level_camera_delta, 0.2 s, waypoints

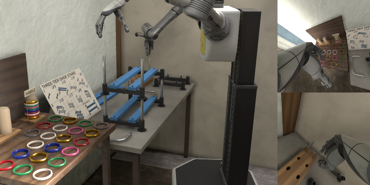R 71 563 2746, 0 100 -1, 19 1 98, 31, tips 15 27 134, 26 74 135, 6 75 135, -11 44 71. L -113 228 1587, 14 99 4, 96 -14 24, 104, tips 9 10 133, 25 -112 135, 6 -113 135, -11 -113 131. Base. Camera 809, 0 31 95, 100 0 0

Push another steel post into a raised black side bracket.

R511509540501504500499t500500500i500499500r500500500 L500500500
